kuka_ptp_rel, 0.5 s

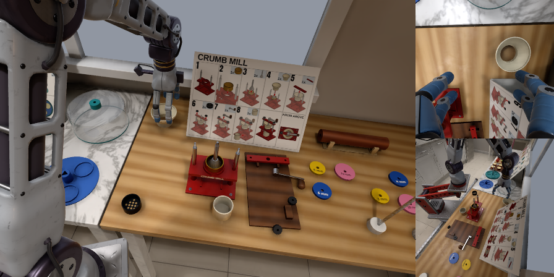R joints 33 23 103 0 54 -13, 748 -289 156, -1 0 -100, 94 -34 -1, 102, tips 19 -59 147, 18 59 147, -18 59 147, -18 -58 147. Torso joints 345. Base. Camera 126 -239 708, 63 -20 -75, -23 -97 7

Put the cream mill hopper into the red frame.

PTP_REL {A1 -4.63, A2 10.22, A3 -9.55, A4 0.02, A5 -0.69, A6 4.62}
GRIP(102.4)
